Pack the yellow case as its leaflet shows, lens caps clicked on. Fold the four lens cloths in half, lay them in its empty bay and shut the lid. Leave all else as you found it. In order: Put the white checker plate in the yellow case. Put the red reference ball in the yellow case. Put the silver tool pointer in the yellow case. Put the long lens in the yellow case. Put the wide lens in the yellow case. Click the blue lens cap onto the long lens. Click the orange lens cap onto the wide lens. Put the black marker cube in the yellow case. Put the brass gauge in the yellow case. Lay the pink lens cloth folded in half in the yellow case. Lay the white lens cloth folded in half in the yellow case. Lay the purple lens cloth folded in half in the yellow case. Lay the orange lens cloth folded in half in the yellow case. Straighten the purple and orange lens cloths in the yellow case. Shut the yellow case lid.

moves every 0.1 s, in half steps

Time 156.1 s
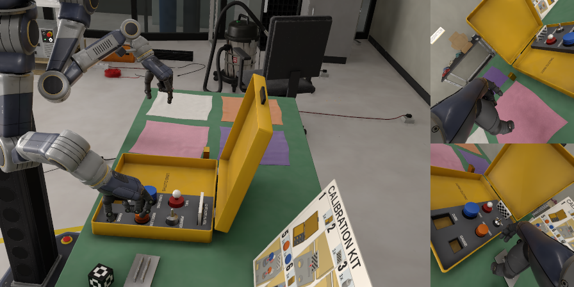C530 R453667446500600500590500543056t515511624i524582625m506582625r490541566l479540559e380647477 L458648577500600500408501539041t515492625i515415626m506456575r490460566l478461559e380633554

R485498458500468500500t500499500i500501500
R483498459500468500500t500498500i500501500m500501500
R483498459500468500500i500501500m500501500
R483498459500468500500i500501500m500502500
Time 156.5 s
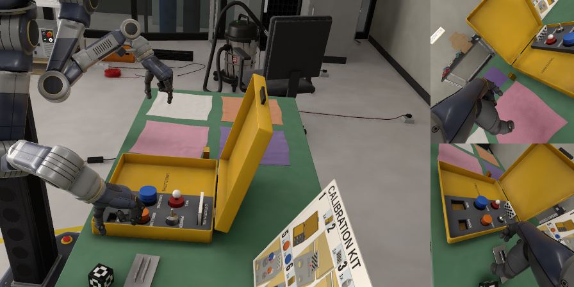C530 R450667437500600500578500562058t515510624i524583625m506583625r490541566l479540559e380642464 L458648577500600500408501539041t515492625i515415626m506456575r490460566l478461559e380633554

R485498458500468500500i500501500m500501500
R486498459500468500500t500499500i500501500m500501500
R485498461499470499500i500501500
R485500464499470499500t500499500i500501500m500501500
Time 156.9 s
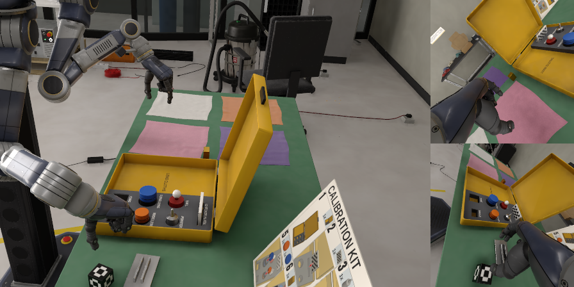C530 R447667428500600500561500579060t515509624i524584625m506584625r490541566l479540559e381637452 L458648577500600500408501539041t515492625i515415626m506456575r490460566l478461559e380633554

R486504468500470500500i500501500
R488510469500472500500
R489528471500482500500
R491544475
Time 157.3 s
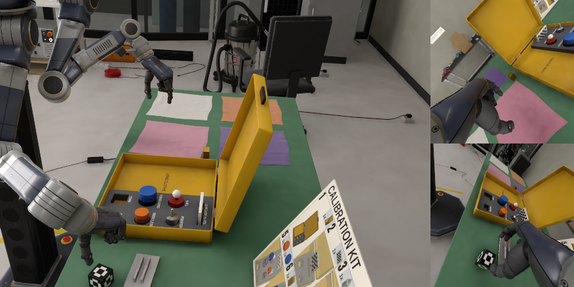C530 R444670419500600500542500591062t515509624i524585625m506585625r490541566l479540559e384631445 L458648577500600500408501539041t515492625i515415626m506456575r490460566l478461559e380633554

R495538485e498494493
R498522493
R499510499
hold
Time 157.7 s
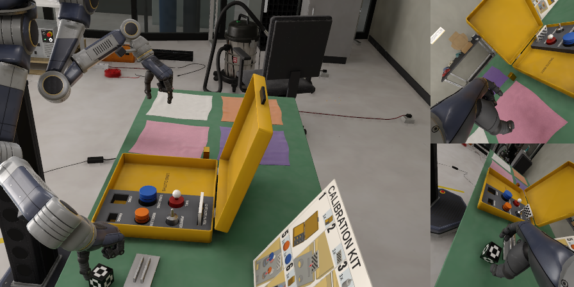C530 R444676416500600500542500591062t515509624i524585625m506585625r490541566l479540559e384631444 L458648577500600500408501539041t515492625i515415626m506456575r490460566l478461559e380634554

hold
hold
hold
R499502501
R499506501t500501500i500499500
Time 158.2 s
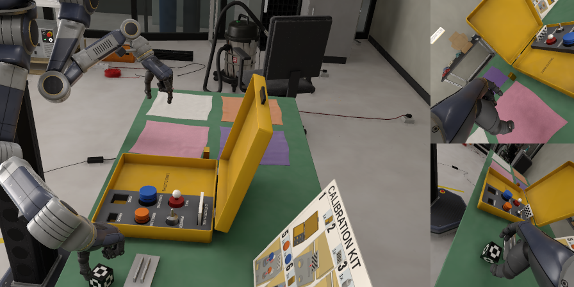C530 R444677416500600500542500591062t515509624i524585625m506585625r490541566l479540559e384631444 L458648577500600500408500539041t515492625i515415626m506456575r490460566l478461559e380634554

R497516503t500506500i500497500m500498500
R497524503t500504500i500496500m500497500
R499526504t500504500i500498500
R499524504t500510499i500495500m500495499r500500498l500500498
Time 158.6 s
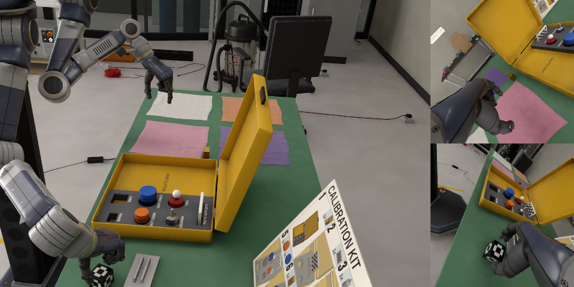C530 R444681417500600500542500591055t515513624i524582625m506583625r490541566l479540559e384631445 L458648577500600500408500539041t515492625i515415626m506456575r490460566l478461559e380634554

R499518501t500502500i500499500m500499500r500499500l500499500
R499510501t500498500i500499500m500499500
R499504501
hold
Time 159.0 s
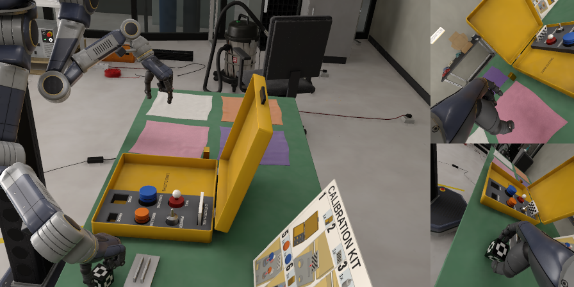C530 R444685417500600500542500591051t515514624i524580625m506581625r490540566l479539559e385632445 L458648577500600500408500539041t515492625i515415626m506456575r490460566l478461559e380634554

hold
Rt500504500i500496500m500496500
Rt500505500i500495500
Ri500495500m500496500
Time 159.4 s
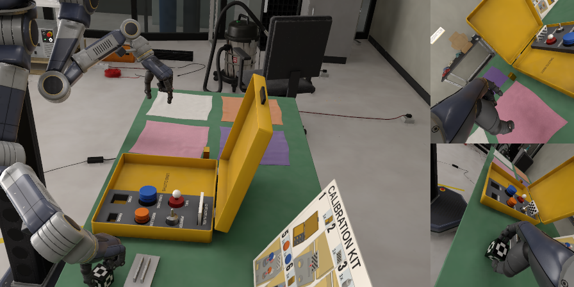C530 R444685417500600500542500591044t515517624i524576625m506577625r490540566l479538559e385632445 L458648577500600500408500539041t515492625i515415626m506456575r490460566l478461559e380634554

Rt500504500i500495500m500496500
Rt500503500i500495500m500496500
Rt500503500i500495500m500496500
Rt500499500i499500500m500496500
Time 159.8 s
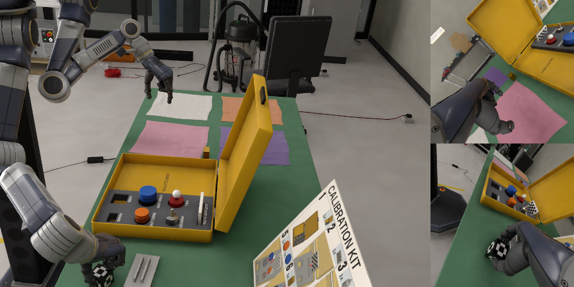C530 R444685417500600500542500591038t515519624i524572626m506573625r490540566l479538559e385632445 L458648577500600500408500539041t515492625i515415626m506456575r490460566l478461559e380634554

Ri500501500m500496500
Rt500505499i500497499m500499499
Rt501514498i500492499m500497499r500501498l500501498
Rt501521496i499490498m500493498r500500497l501500497
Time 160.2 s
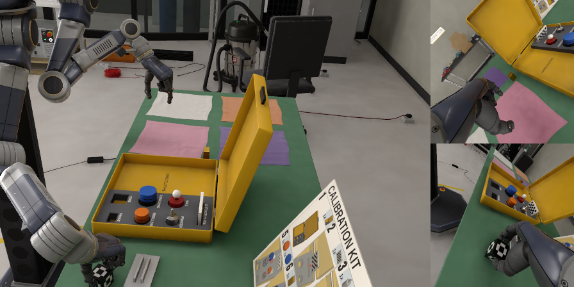C530 R444685417500600500542500591036t515521624i524571625m506572625r490540564l479539558e385632445 L458648577500600500408500539041t515492625i515415626m506456575r490460566l478461559e380634554

Rt501520496i499490498m500492498r500500497l501501497
Rt502520495i498488497m500490497r500500497l501501497
Rr500500497
Rr500500497l500500498
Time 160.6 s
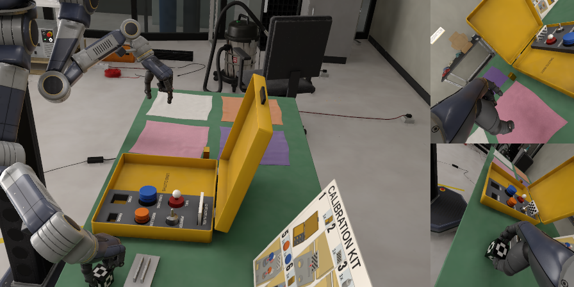C530 R444685417500600500542500591035t515521624i523571625m506571625r490540561l479540555e385632445 L458648577500600500408500539041t515492625i515415626m506456575r490460566l478461559e380634554

Rr500501497l500500498
hold
Rr500501498l500501498
hold
R497496503
R497488503r500501499l500501499
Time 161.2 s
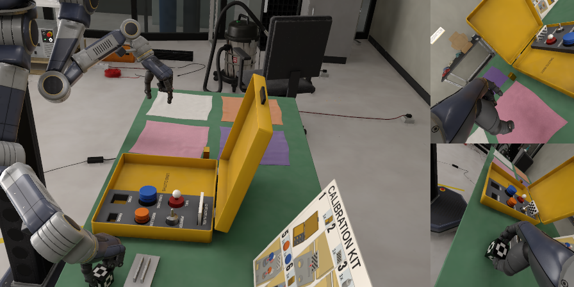C530 R444685417500600500542500591035t515521624i523571625m506571625r490541557l478541552e384632445 L458648577500600500408500539041t515492625i515415626m506456575r490460566l478461559e380634554

R499478501
R499458501
R497442506r499501499
R496436524499498501500
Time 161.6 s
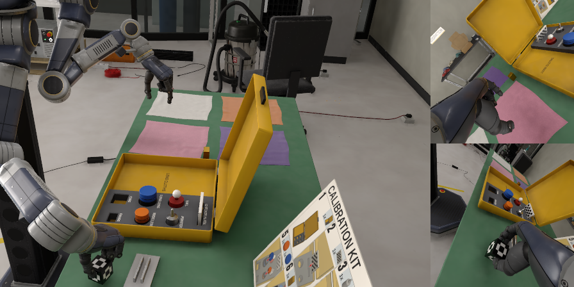C530 R444677417500600500542500591035t515521624i523571625m506571625r490542556l478542551e384631445 L458648577500600500408500539041t515492625i515415626m506456575r490460566l478461559e380634554

R497442544499494501500e482502502
R495464564500488500500e472506509
R494486579500486500500e469510515
R493496587500484500500e475518526
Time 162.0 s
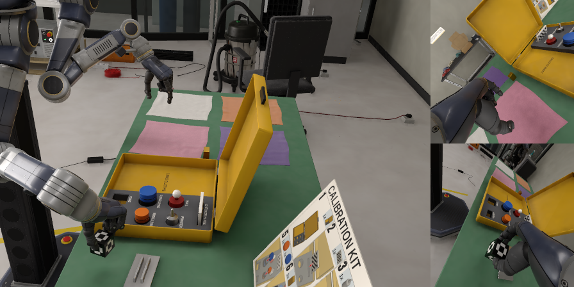C530 R443669430500600499535501594035t515521624i523571625m506571625r490543556l478542551e378633447 L458648577500600500408500539041t515492625i515415626m506456575r490460566l478461559e380634554

R493498587503484500500e488524536
R493500587503484500500e494524541
R494500588500486500500e496524543
R494498585500486500500
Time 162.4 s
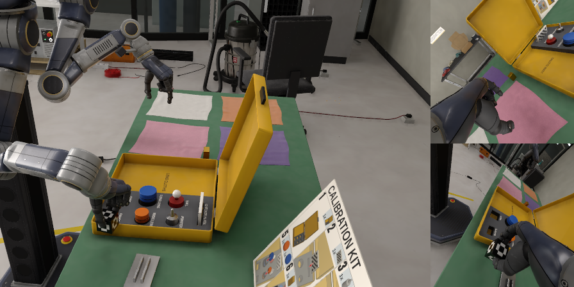C530 R442669449500600499523501597035t515521624i523571625m506571625r490543556l478542551e376639457 L458649577500600500408500539041t515492625i515415626m506456575r490460566l478461559e380633554

R494498585501484501500
R494500585501484501500
R493500587500486500500
R493502587500486500500
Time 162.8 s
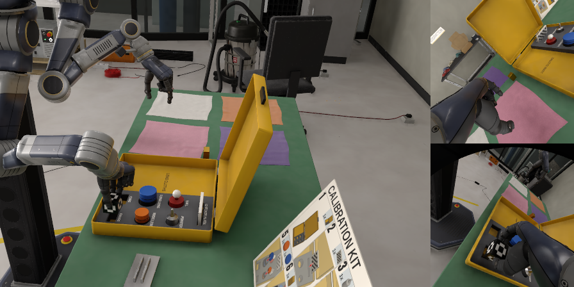C530 R441669468500600499512501599035t515521624i523571625m507571625r490543556l478542551e376643467 L458648577500600500408500539041t515492625i515415626m506456575r490460566l478461559e380634554

R495508584501486499500
R496518571501490499500e497512550
R499528557
R500524538
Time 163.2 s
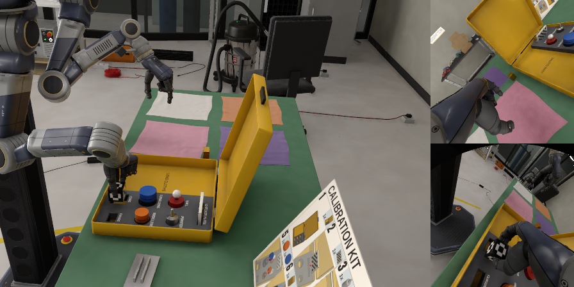C530 R441673483500600499505501600035t515521624i523571625m507571625r490543556l478542551e376646479 L458648577500600500408500539041t515492625i515415626m506456575r490460566l478461559e380633554

R498514523
R499506510e503504520
hold
hold
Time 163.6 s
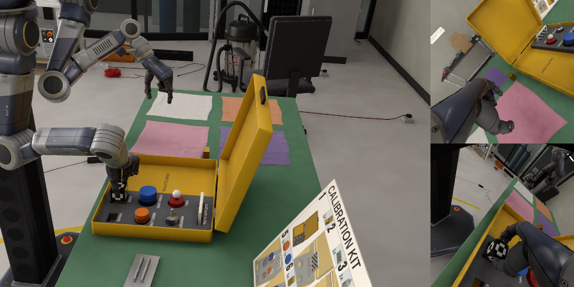C530 R441675486500600500505500600035t515521624i523571625m507571625r490543556l478542551e377647484 L458649577500600500408500539041t515492625i515415626m506456575r490460566l478461559e380633554

hold
hold
R497500503
R494504503500502500500
R494510503
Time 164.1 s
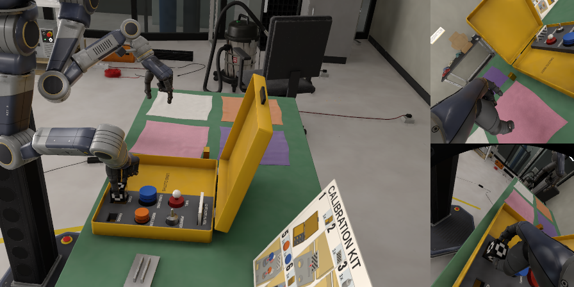C530 R441676486500600500505500600035t515521624i523571625m507571625r490543556l478542551e377648486 L458648577500600500408500539041t515492625i515415626m506456575r490460566l478461559e380633554

R497514503500502500500
R497518503
R496522502
R497520500i500489498m499491497
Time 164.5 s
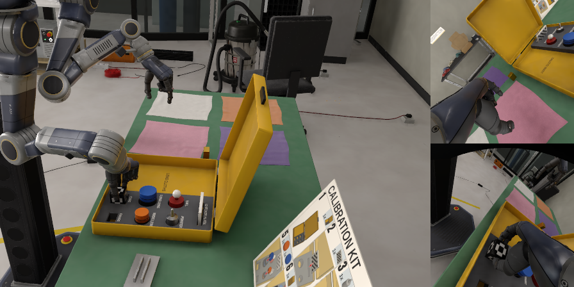C530 R440680486500600500506500600035t515521624i523571625m507571625r490543556l478542551e378648492 L458649577500600500408500539041t515492625i515415626m506456575r490460566l478461559e380633554

R497516500
R497512500
R497506500
hold
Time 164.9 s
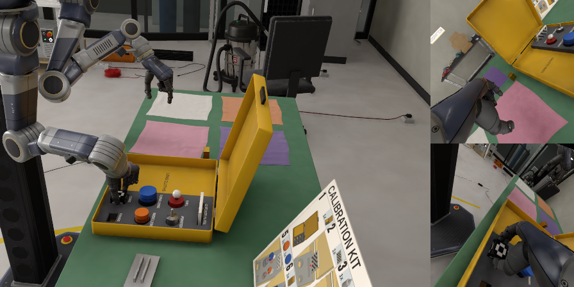C530 R440683486500600500506500600035t515521624i524571625m506571625r490543556l478542551e379648495 L458649578500600500408500539041t515492625i515415626m506456575r490460566l478461559e380633554

hold
R497502500t501510498i499495499m500495499
Rt501500500i500499500m500499500
Rt500499500i500502500m500502500
Rt500498500i500503500m500503500
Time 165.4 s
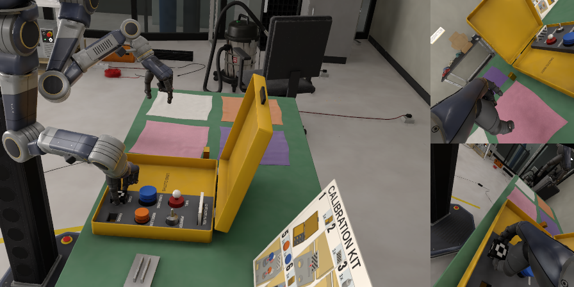C530 R440683486500600500506500600038t515519624i524571625m506572625r490543556l478542551e379648495 L458649578500600500408501539041t515492625i515415626m506456575r490460566l478461559e380633554

Rt500497500i500505500m500504500
Rt500494500i500508500m500506500r500499502l500499501
Rt501494500i500509500r501497503l501497503
Rt501494500i500508500m500504500r500498506l501498505
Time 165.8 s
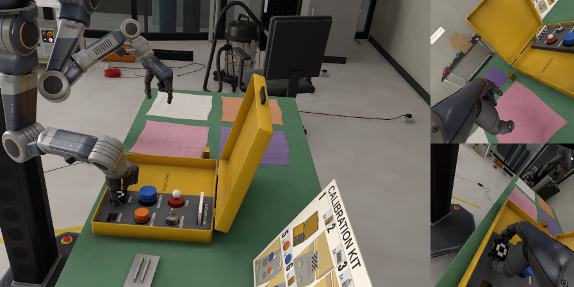C530 R440683486500600500506500600048t515515624i524577625m506578625r490541558l478540552e379648495 L458648577500600500408501539041t515492625i515415626m506456575r490460566l478461559e380633554

Ri500506500r500499504
Rr500500503l500500502
Rm500502501r500500502l500500502
Rt500501501i500500501m500501501r500500504l500500504
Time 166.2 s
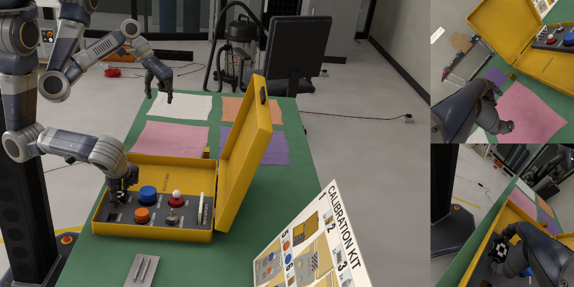C530 R440683486500600500506500600054t515512624i524582625m506579625r490540563l478539556e379648494 L458649577500600500408500539041t515492625i515415626m506456575r490460566l478461559e380633554

Rt500506500i500498500m500499500l501500503
Rt500511499i500495500m500497499r500501500l501500500
Rt501515498i500493499m500494499r500500497l501500497
R499496501t500511499i500494500r500500497
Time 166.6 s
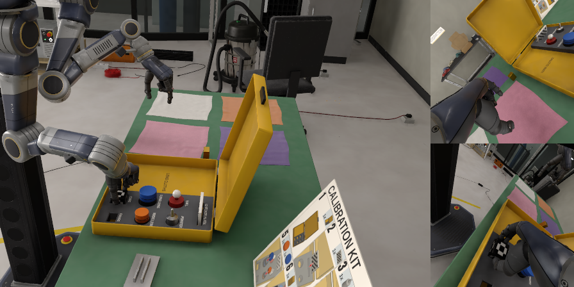C530 R440683486500600500506500600039t516523623i524577625m506575624r490540563l479539557e379648495 L458649578500600500408500539041t515492625i515415626m506456575r490460566l478461559e380634554

R499484501t500502500m500499500r500500497l501500497
R499464499i500499500l500500499
R500442494t500496500i500502500m500502500r500500501l500500501e493496435
R502434480500506500500t500493500i500504500m500504500r500501503
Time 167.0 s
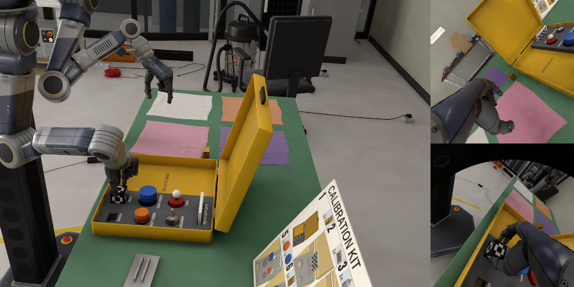C530 R441673485500600499507500600041t515520624i524577625m506577625r490540562l479539556e377648486 L458648577500600500408501539041t515492625i515415626m506456575r490460566l478461559e380633554

R507442460500514500500t500492501m500504501r500500504l500500502
R511456442500524500500t500495501r500500502l500500502
R515468429500530500500r500500502
R516476422500532500500m500499500l500500502
